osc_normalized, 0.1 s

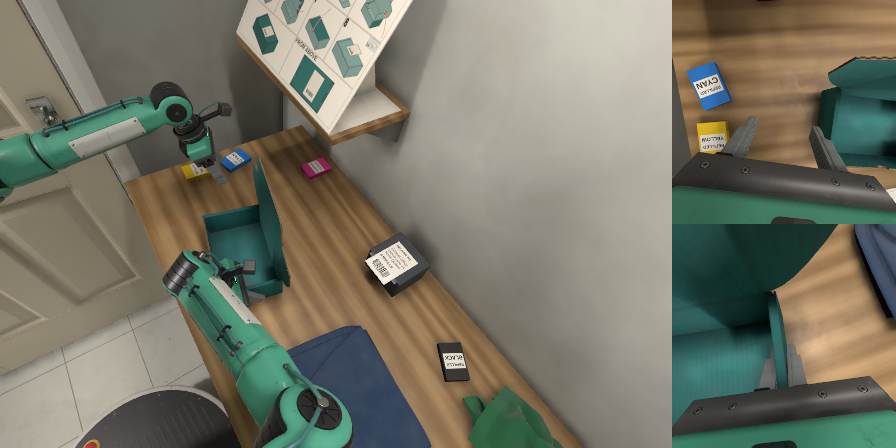R 480 109 24, 54 -20 -82, -33 -94 1, 9. L 574 419 131, 29 -17 -94, -39 -92 5, 70. Base. Camera 330 -204 803, 46 37 -81, 76 -64 13

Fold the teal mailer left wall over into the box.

[-0.029, -0.101, 0.001, 0.003, 0.000, 0.023, 1.00, -0.001, 0.008, 0.002, 0.000, 0.000, 0.000, -0.28, 0.000, 0.000, 0.000]
